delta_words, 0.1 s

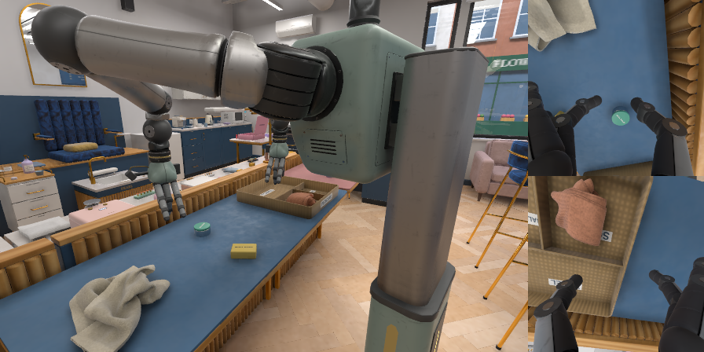R 62 290 1036, -1 100 0, -29 0 -96, 100, tips 0 -60 146, 23 103 129, 0 57 147, -23 102 129. L -304 300 727, -2 100 -1, -59 0 81, 42, tips 0 31 145, 23 -103 129, 0 -29 146, -23 -99 132. Base. Camera 437, 0 27 96, 100 0 0

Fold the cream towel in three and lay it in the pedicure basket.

R left 51 down 1 near 34 ccw 11 close 15t500506499i500499501m500488500r500500500 L right 2 down 3 away 3 tipaway 0 open 2t500500501i500500501m500498500r500496496
